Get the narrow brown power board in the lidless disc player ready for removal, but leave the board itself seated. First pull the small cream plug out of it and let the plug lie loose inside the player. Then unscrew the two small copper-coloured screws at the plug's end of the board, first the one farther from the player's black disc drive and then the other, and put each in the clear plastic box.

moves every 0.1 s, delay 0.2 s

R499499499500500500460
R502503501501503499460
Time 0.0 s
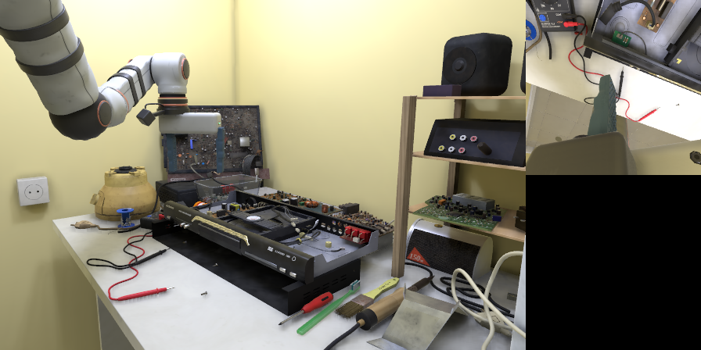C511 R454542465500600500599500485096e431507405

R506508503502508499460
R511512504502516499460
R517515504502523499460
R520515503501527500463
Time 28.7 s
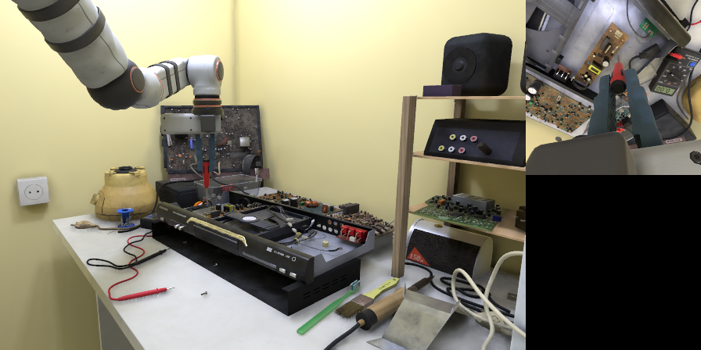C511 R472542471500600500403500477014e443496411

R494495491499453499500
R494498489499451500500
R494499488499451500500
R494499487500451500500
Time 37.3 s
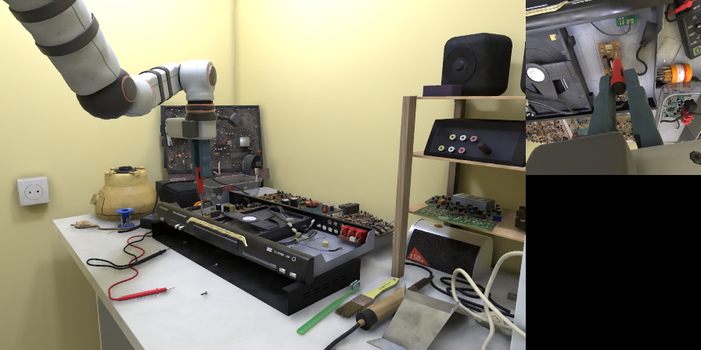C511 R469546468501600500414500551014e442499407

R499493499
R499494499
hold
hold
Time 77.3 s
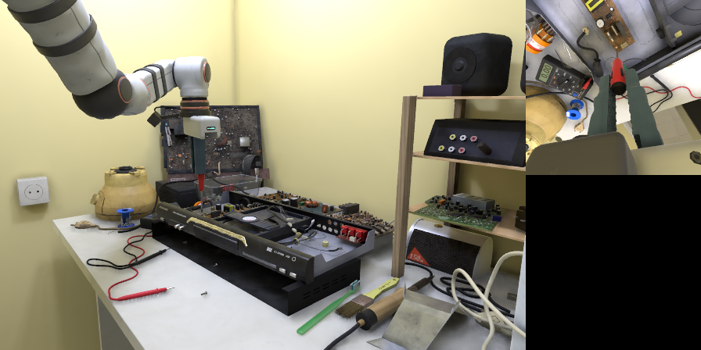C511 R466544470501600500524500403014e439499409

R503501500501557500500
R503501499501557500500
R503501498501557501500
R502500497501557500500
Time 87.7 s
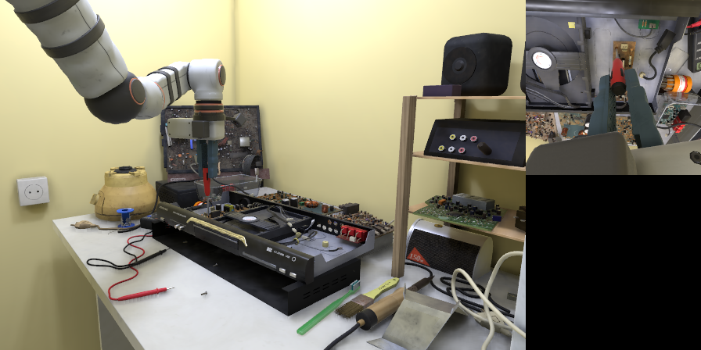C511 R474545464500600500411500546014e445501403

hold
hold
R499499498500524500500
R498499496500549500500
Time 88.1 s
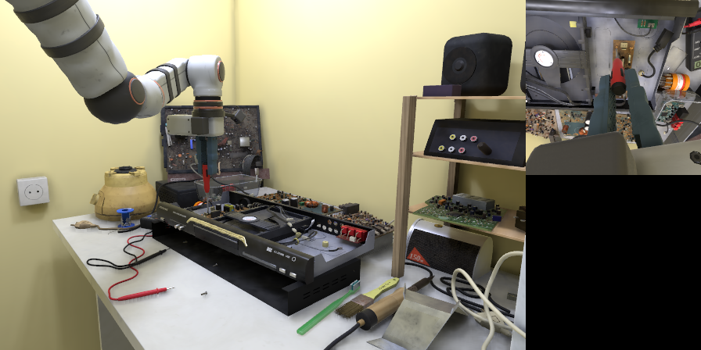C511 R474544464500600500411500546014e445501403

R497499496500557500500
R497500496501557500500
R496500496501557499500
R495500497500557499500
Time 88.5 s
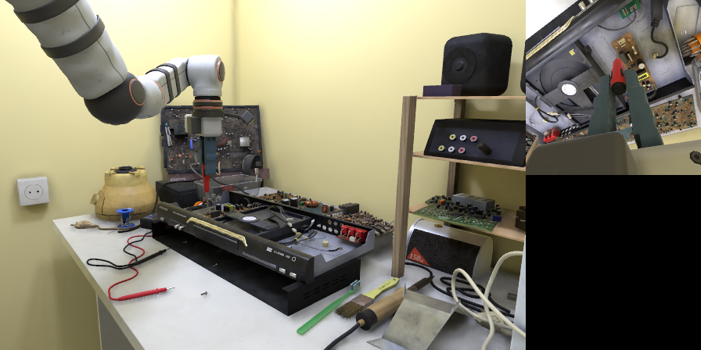C511 R473543462499600500472500596014e446502402

R495499499500557500500
R495500499500557500500
R495500500500557500500
R495500501500557500500
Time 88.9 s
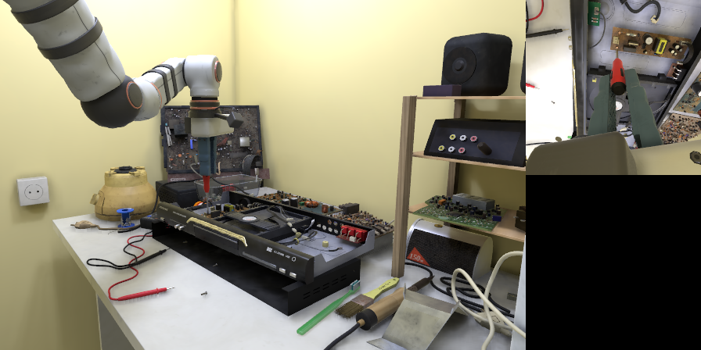C511 R471544462499600500556500583014e445503401

R496500501500557499500
R497500502499557500500
R497500503500557500500
R498500503500557500500
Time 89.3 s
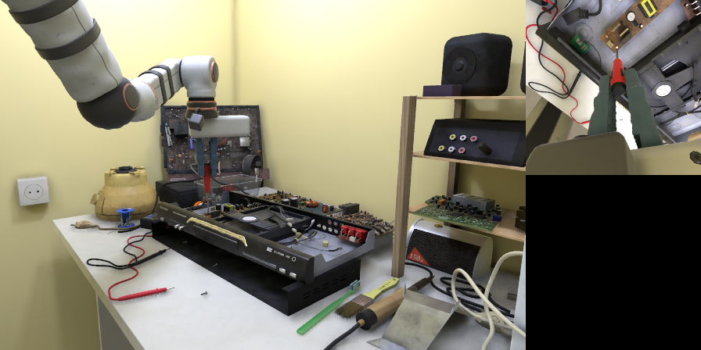C511 R470544463500600500600500510014e443503402

R498499503500557500500
R499499504500557500500
R500500503500557501500
R501500502500557501500
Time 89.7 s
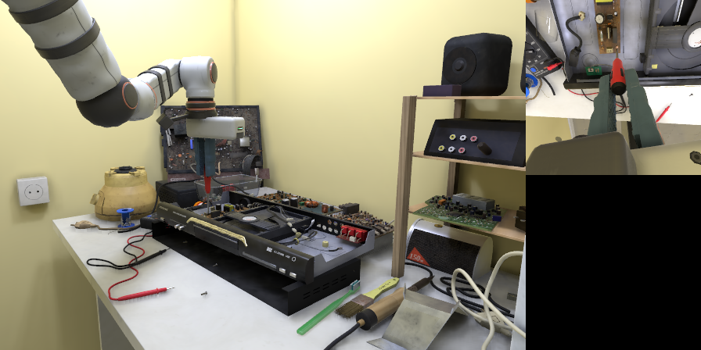C511 R470544464501600501571500430014e442502403

R503499502500557500500
R503499502500557500500
R503500501500557501500
R503501500501557501500
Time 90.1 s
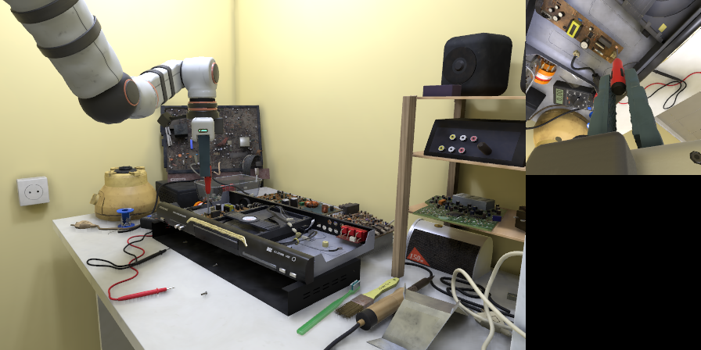C511 R471544466501600500491500400014e443501405

R503501499501557500500
R502501498500557500500
R502500497501557500500
R502500497501553500500
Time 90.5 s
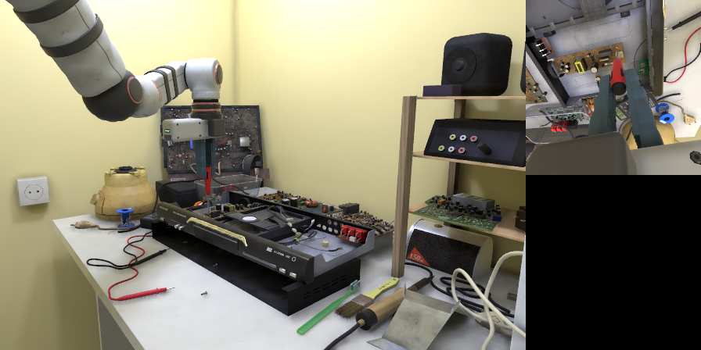C511 R473545466500600499418500443014e444500405

R501502497501533500500
R500504499500507500500
R498503500500477500500
R496502501500454500500
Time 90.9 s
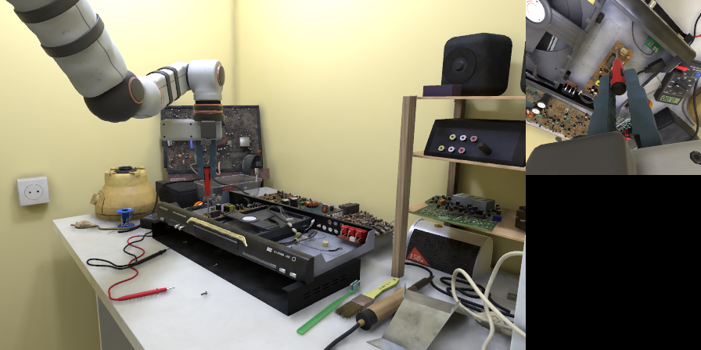C511 R473546465500600500401500489014e445500405

R496502502500444500500
R495502502499442500500
R495502501499441499500
R495502500500441499500
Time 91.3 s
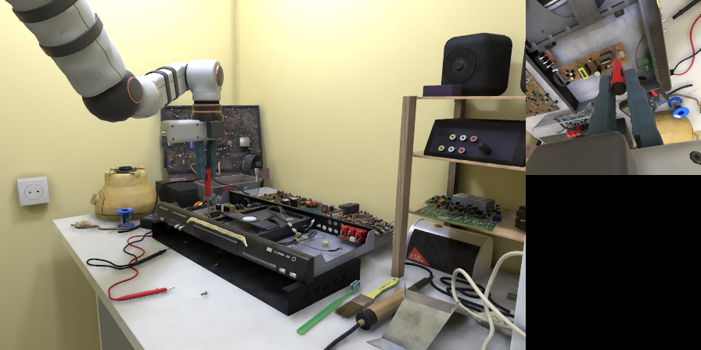C511 R472546466500600500436500423014e444500405

R495502499500441500500
R495502498500442500500
R495502497500442499500
R495502497500442499500
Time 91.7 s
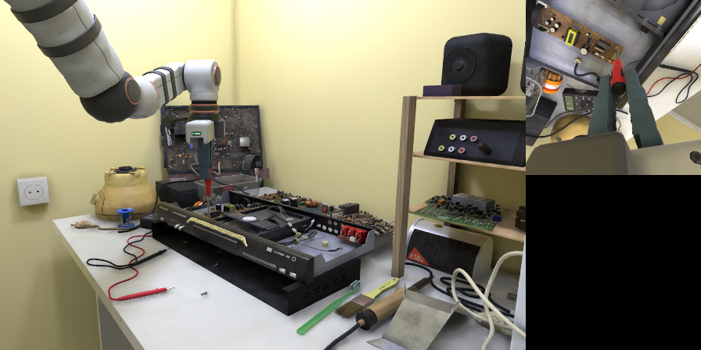C511 R471546465499600500519500402014e443501404

R496502496500442499500
R497502496500441500500
R499502496500441500500
R499502496500442500500
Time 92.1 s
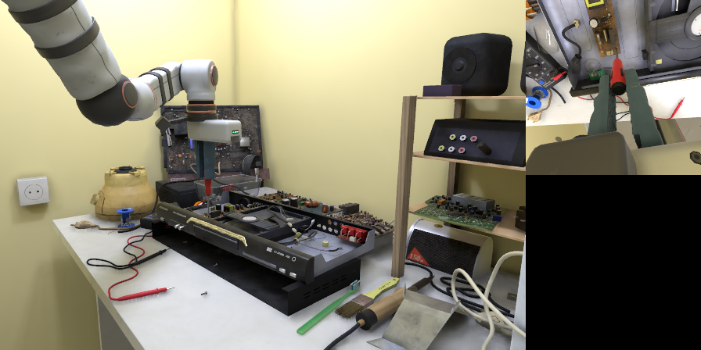C511 R470546464500600500588500452014e443502403

R500502496500442500500
R501502496500441500500
R501502497500441500500
R502502498500442500500
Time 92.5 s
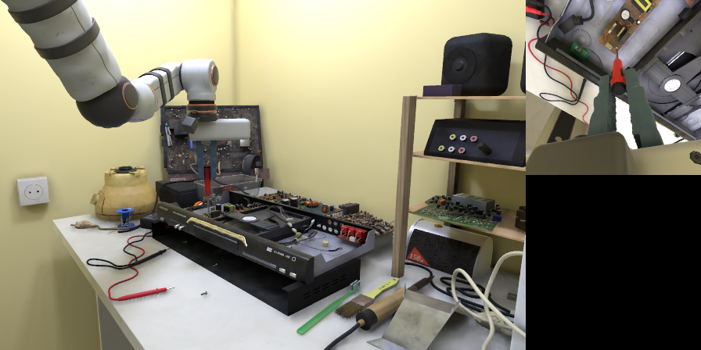C511 R471546462500600500593500537014e443503402

R502502498500442501500
R503502499500442501500
R503502500500441501500
R502502501500442501500
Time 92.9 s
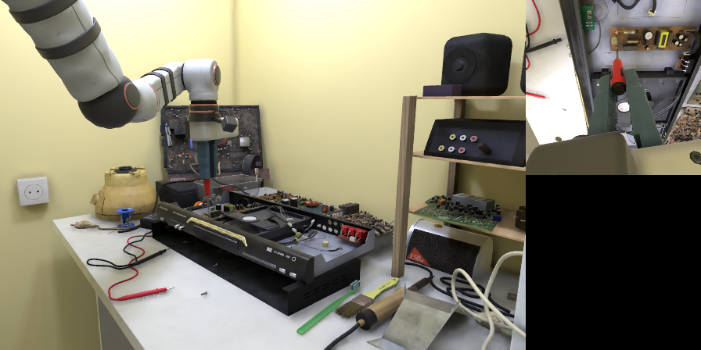C511 R472546462500600500531500595014e444502401

R502502502500442500500
R501502502500441500500
R501502503499441501500
R500502503499446501500
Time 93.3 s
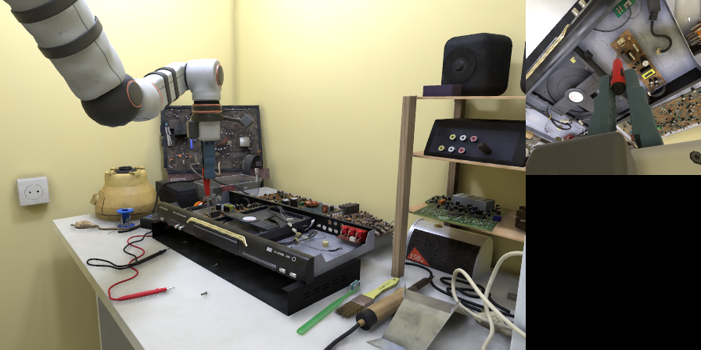C511 R473545463501600500446500584014e445502402

R499500502499466500500
R499497500499488500500
R499494500
R499493500500499500500
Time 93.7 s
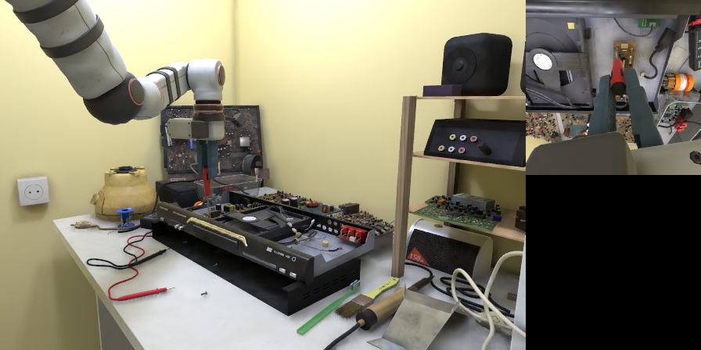C511 R474545464500600499412500547014e445501403

R498495499
hold
hold
hold
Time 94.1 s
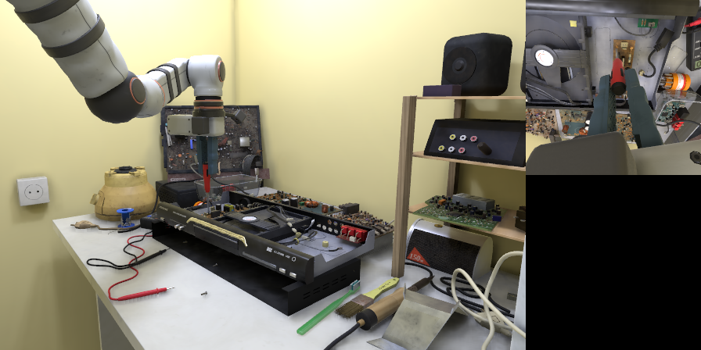C511 R474543464500600499411500547014e445501404

R499499498501524500500
R498499496501549500500
R497499496500557500500
R497499496500557500500
R496500497501557499500
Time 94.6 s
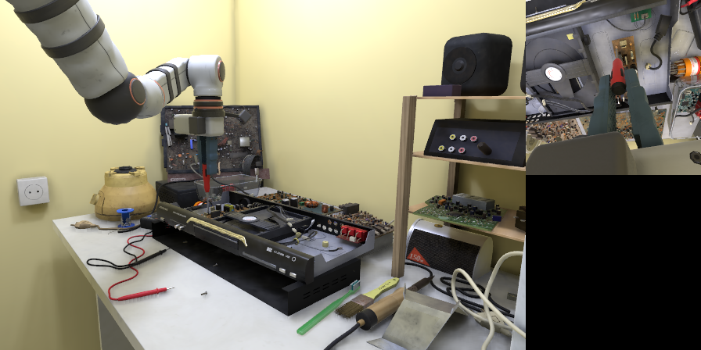C511 R473543463500600500443500582014e446501403

R495500497500557499500
R495500498500557500500
R495500499500557500500
R495500500500557499500
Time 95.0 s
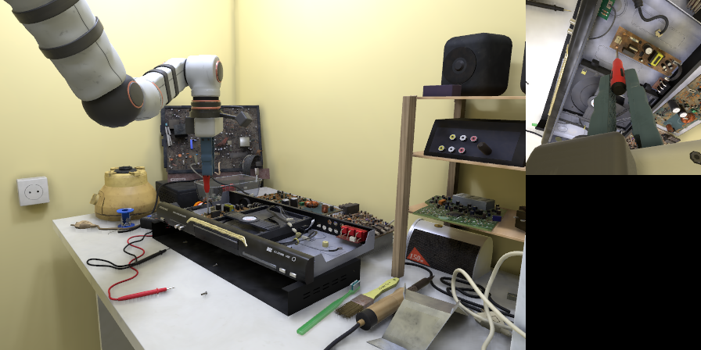C511 R472543462499600500527500596014e445502401

R495500501500557499500
R496500502500557500500
R496500502500557500500
R497499503500557500500
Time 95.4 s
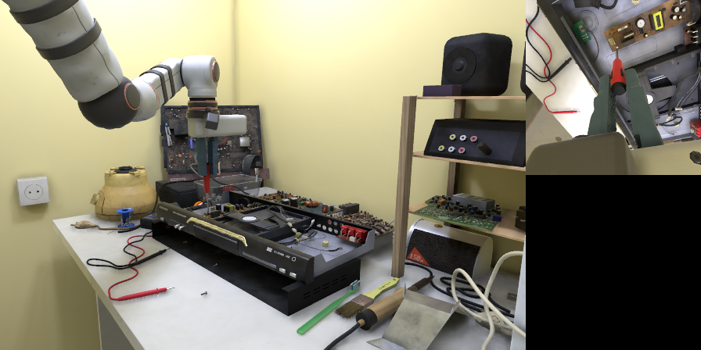C511 R470544462500600500591500541014e444503402

R498499503500557500500
R499500503500557500500
R499500503500557501500
R500500503500557501500
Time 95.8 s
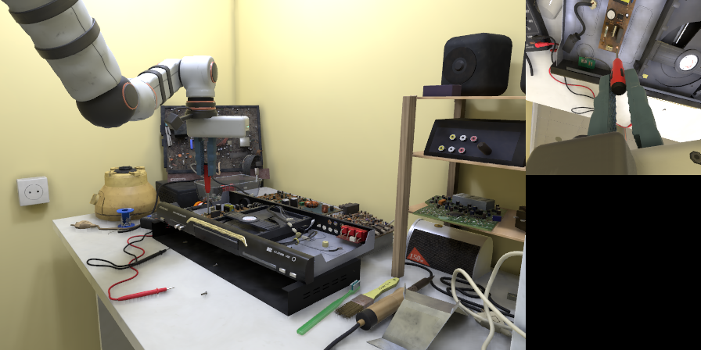C511 R470544464500600501590500456014e443502403

R502499503500557500500
R502499502500557500500
R502499501500557501500
R503500501500557501500
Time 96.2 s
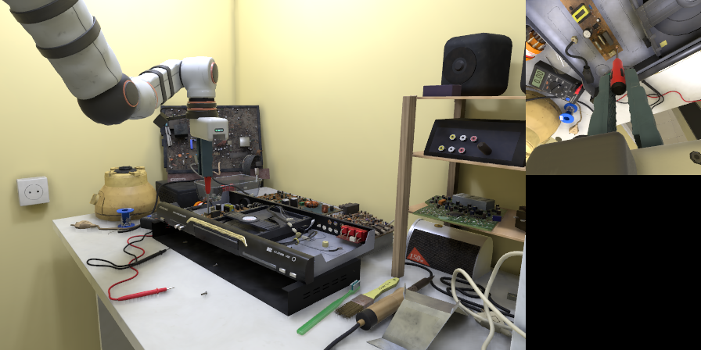C511 R470544465501600500524500403014e443501405

R503501500500557500500
R503501499501557500500
R502500498501557500500
R502501497501557500500
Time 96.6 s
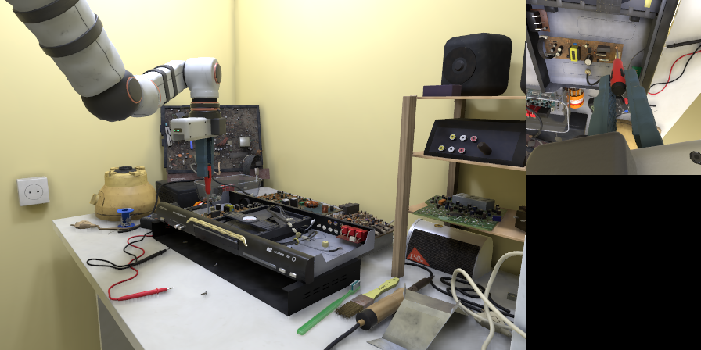C511 R472545466501600499440500420014e444500405

R502501497501553500500
R501502497501533500500
R500503498500507500500
R498502500500477500500
